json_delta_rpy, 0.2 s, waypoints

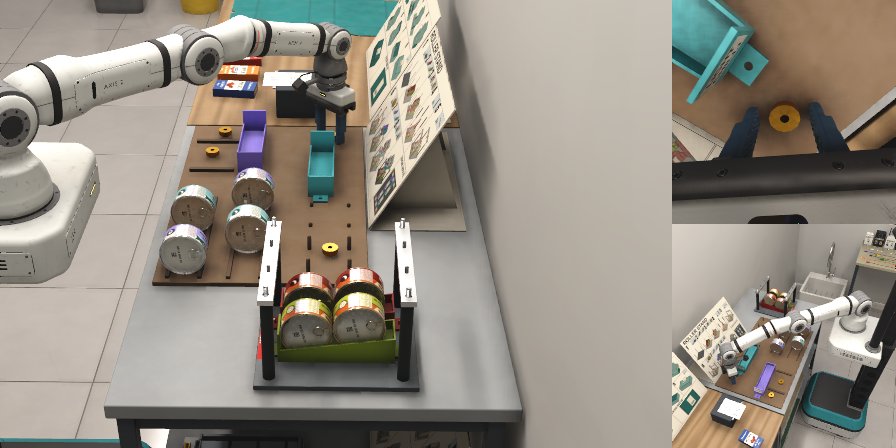R 608 536 24, 0 0 -100, -70 71 0, 50. Base. Camera 616 -1439 1044, 0 84 -54, 100 0 1

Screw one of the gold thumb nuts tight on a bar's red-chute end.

{"arm": {"position": {"x": -0.1, "y": 0.2, "z": 0.0}, "grip": 0.21}}
